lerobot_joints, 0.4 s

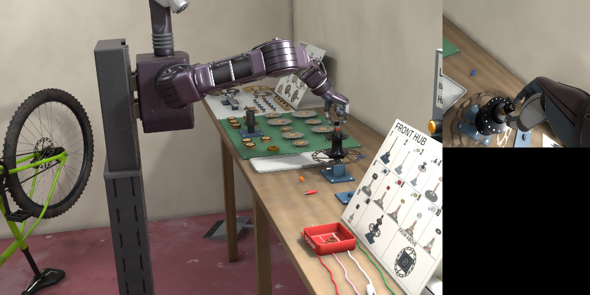R joints 110 33 -116 103 65 -63 83, 566 -89 186, 0 0 -100, 100 -7 0, 15, tips 12 20 104, 12 59 105, 5 36 62, -8 34 55, -18 32 50. Torso joints 662. Base. Camera -22 -1746 673, 12 94 -30, 99 -15 -6
{"j1.pos": 110.2, "j2.pos": 32.6, "j3.pos": -115.8, "j4.pos": 102.6, "j5.pos": 65.1, "j6.pos": -63.2, "j7.pos": 83.4, "grip.pos": 19, "thumb_x.pos": 12.3, "thumb_y.pos": 20.0, "thumb_z.pos": 104.0, "index_x.pos": 12.4, "index_y.pos": 58.9, "index_z.pos": 105.1, "middle_x.pos": 5.3, "middle_y.pos": 36.4, "middle_z.pos": 62.4, "ring_x.pos": -8.0, "ring_y.pos": 33.9, "ring_z.pos": 55.1, "little_x.pos": -17.8, "little_y.pos": 32.5, "little_z.pos": 49.7, "t1.pos": 662.0, "forward.pos": 0.0, "left.pos": 0.0, "turn_left.pos": 0.0}

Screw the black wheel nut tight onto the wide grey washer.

{"j1.pos": 107.2, "j2.pos": 39.5, "j3.pos": -113.5, "j4.pos": 95.9, "j5.pos": 88.7, "j6.pos": -41.5, "j7.pos": 22.5, "grip.pos": 11, "thumb_x.pos": 12.3, "thumb_y.pos": 21.2, "thumb_z.pos": 104.0, "index_x.pos": 12.5, "index_y.pos": 56.8, "index_z.pos": 105.1, "middle_x.pos": 5.3, "middle_y.pos": 37.4, "middle_z.pos": 62.4, "ring_x.pos": -8.1, "ring_y.pos": 33.8, "ring_z.pos": 54.5, "little_x.pos": -17.2, "little_y.pos": 32.5, "little_z.pos": 49.1, "t1.pos": 662.9, "forward.pos": 0.1, "left.pos": 0.1, "turn_left.pos": 0.0}
